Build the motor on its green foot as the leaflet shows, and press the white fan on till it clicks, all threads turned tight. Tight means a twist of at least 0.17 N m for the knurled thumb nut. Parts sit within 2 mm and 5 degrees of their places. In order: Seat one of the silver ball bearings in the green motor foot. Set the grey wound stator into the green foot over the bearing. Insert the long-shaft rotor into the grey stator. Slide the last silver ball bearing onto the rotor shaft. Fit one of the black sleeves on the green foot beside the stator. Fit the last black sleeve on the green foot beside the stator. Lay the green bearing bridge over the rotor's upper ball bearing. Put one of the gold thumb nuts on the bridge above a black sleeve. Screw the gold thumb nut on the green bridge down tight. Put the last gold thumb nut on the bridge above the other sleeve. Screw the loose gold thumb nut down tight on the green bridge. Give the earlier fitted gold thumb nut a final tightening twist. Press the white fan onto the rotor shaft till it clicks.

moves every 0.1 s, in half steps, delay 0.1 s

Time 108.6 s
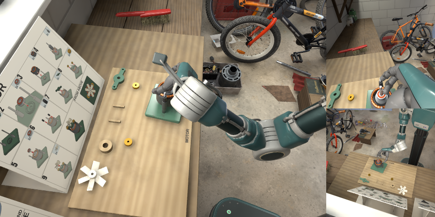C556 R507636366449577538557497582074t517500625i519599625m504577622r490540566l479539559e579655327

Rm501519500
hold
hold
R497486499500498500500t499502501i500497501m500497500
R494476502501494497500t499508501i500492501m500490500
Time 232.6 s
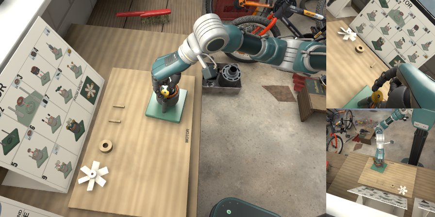C556 R507647365500600501400500492002t503535625i528559626m506545569r490541562l478541557e603632387

Rt510506498i494494497
Rt510506498i493494497
Rt510507497i493493497
Rt510508497i494492497
Rt509509497i496491497
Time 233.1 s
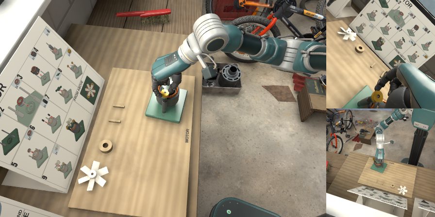C556 R507647365500600500400500492008t509531624i521563626m506545569r490541562l478541557e603632387

Rt504499500i497500500
Rt502497500i498502500
Rt501495500i499504500
Rt498496500i501503500
Rt492499500i507501500
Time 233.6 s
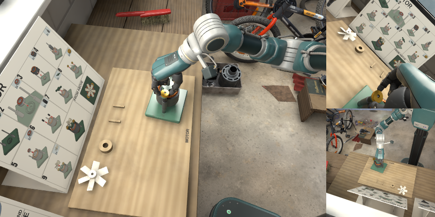C556 R507647365500600501400500492014t516527624i515567626m506545569r490541562l478541557e603632387

Rt487503500i512497500
Rt486507500i514494500
Rt490508500i509493500
Rt498509500i502492499
Rt505510499i496490498
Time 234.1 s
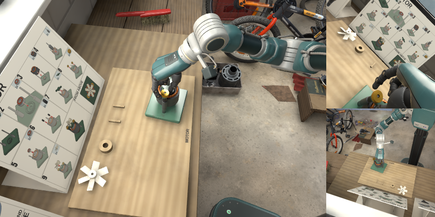C556 R507647365500600501400500492009t500530624i530563626m506545569r490541562l478541557e603632387

Rt509510499i494489497
Rt509506499i495493498
hold
Rt509505499i495494498
Rt510505498i494494497
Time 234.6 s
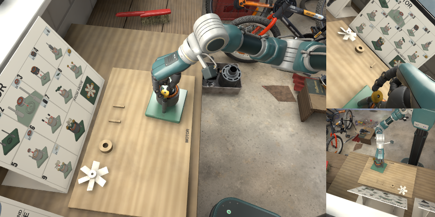C556 R507647365500600501400500492002t503535624i527559626m506545569r490541562l478541557e603632387

Rt511506498i494494497
Rt511507498i493493497
Rt510508498i494492497
Rt510509497i495491497
R501498497500500500500
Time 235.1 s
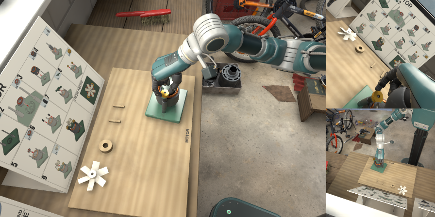C556 R507647365500600500400500492009t511530625i519564626m506545569r490541562l478541557e603632387

Rt503498500i498501500
Rt500495500i499504500
Ri500504500
Rt495497500i505502500
R501500497t489501500i510499500
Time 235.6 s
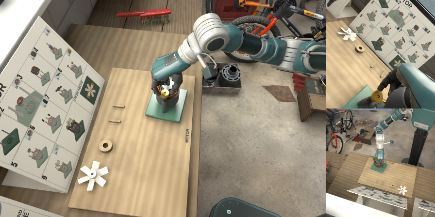C556 R507647365500600500400500492015t515526624i515568626m506545569r490541562l478541557e603632387

Rt486505500i514495500
Rt487507500i511493500
Rt495509499i505492499
Rt503510499i498490498
Rt508511499i494489498
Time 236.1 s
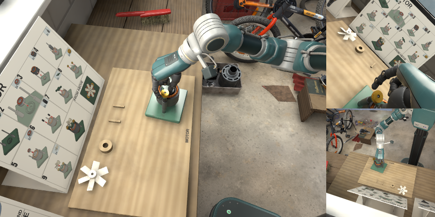C556 R507647365500600500400500492007t499531624i531562626m506545569r490541562l478541557e603632387

Rt509506500i495492498
Ri495494498
Rt509505499
Rt510506498i495494497
Rt510506498i494494497
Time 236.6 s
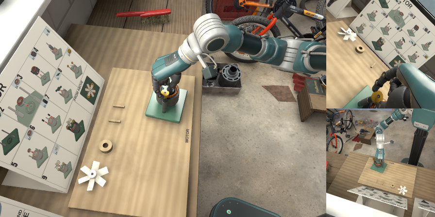C556 R507647365500600500400500492003t503534624i527559626m506545569r490541562l478541557e603632387

Rt510507498i493494497
Rt510508497i493493497
Rt510509497i495492497
Ri497491497
Rt503499500i497500500
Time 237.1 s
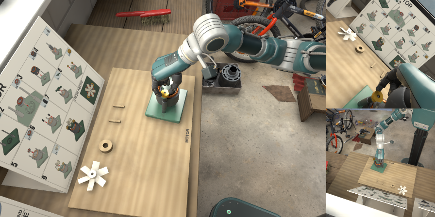C556 R507647365500600500400500492009t512530624i518564626m506545569r490541562l478541557e603632387

Rt501496500i498503500
Rt501495500i499504500
Rt498496500i503503500
Rt492499500i509500500
Rt486504500i513496500
